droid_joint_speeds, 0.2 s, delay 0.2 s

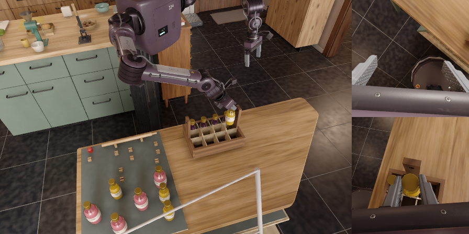R joints 88 38 -110 94 -32 7 -105, 550 -25 227, 19 58 -79, 95 -32 0, 27. L joints 116 65 -123 112 -70 0 -47, 474 314 282, 17 -1 -99, -3 -100 0, 110. Torso joints 891. Base. Camera 947 -859 1070, -48 52 -71, 77 64 -5

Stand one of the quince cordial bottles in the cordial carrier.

[-0.04, -0.03, -0.01, -0.04, 0.03, -0.01, -0.01, 1.00, 0.00, 0.00, 0.00, -0.01, 0.00, 0.00, -0.01, 0.00, 0.000, 0.000, 0.000, 0.00]
